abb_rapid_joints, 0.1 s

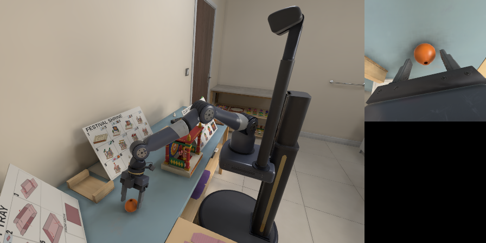R joints -56 74 31 13 58 141, 430 625 37, 0 35 -94, -100 0 0, 72. Torso joints 477. Base. Camera 32 1024 632, 37 -84 -39, -91 -41 3
MoveAbsJ [-55.9,73.6,31.3,13.1,58.3,140.8], vmax, fine, tool0;
g_MoveTo 72.4;
Set_torso [476.8];
Set_base [0.0,0.0,0.0];

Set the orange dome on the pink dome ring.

MoveAbsJ [-55.9,74.8,31.5,13.2,57.0,140.4], vmax, fine, tool0;
Set_base [0.0,0.1,0.0];
